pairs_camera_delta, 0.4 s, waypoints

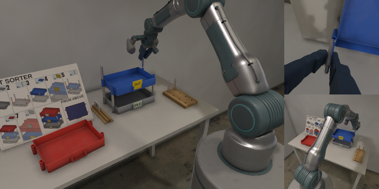R -4 -221 1306, -25 49 83, -88 23 -40, 12. Camera 1465, 0 -87 -49

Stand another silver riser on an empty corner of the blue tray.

position x=+2 y=+0 z=+0 grip=-12
